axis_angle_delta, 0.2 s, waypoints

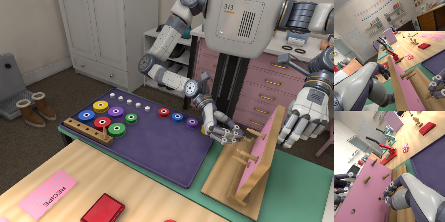R 547 134 89, 9 99 -14, 96 -13 -26, 0, tips 15 39 124, 23 51 125, 6 56 125, -10 42 58, -21 41 52. L 587 237 163, 28 -16 -95, -96 4 -29, 46, tips 15 -16 124, 24 -78 126, 7 -77 125, -10 -40 66, -21 -39 59. Base. Camera 1086 122 535, -73 -31 -60, -43 90 6

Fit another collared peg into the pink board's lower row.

right position: 0.0 -0.1 0.0; rotation: -0.99 0.00 -0.16 0.1; thumb: 0.0 0.5 -0.2; index: -0.1 -0.2 -0.1; middle: 0.0 -0.4 -0.2; ring: 0.0 0.0 0.0; little: 0.0 0.0 0.1
left position: 0.0 0.0 0.0; gripper: 4.6; thumb: 0.0 0.1 0.0; index: -0.1 0.0 0.0; middle: 0.0 0.0 0.0; ring: 0.0 0.0 0.0; little: 0.0 0.0 -0.1
base: 0.0 0.0 0.0
